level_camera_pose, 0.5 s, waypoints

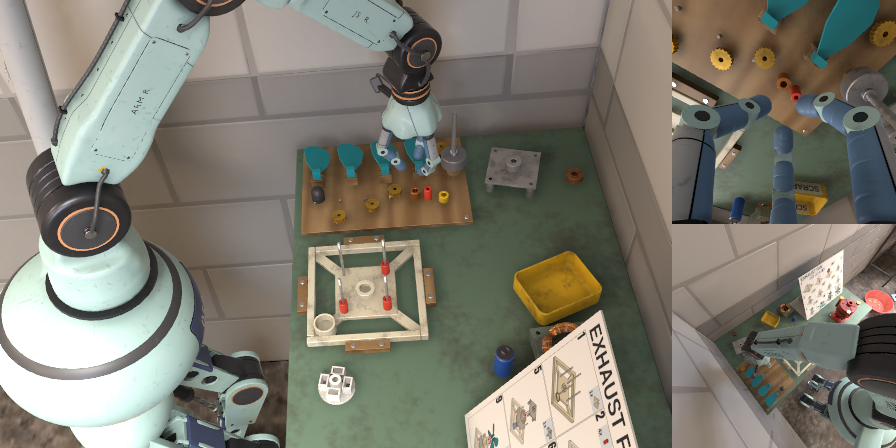R 35 942 913, 0 100 0, 99 0 11, 26, tips 0 -21 146, 18 11 147, -18 10 146. Base. Camera 1035, -8 77 64, 99 10 0
R509735478500600500599500511026t500500500i500500500m500500500 B500500500

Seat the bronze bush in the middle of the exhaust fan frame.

R509753478501600500600499507025t500501500
